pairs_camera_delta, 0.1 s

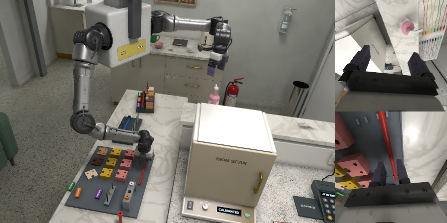R -131 286 1476, -6 83 56, 99 14 -10, 28. L 251 -214 1376, -7 83 56, 62 -41 68, 94. Base. Camera 1134, 7 -83 -56

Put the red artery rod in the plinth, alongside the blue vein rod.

R: position x=+0 y=+4 z=+3 | base forward=+0 left=+0 turn_left=+0.0
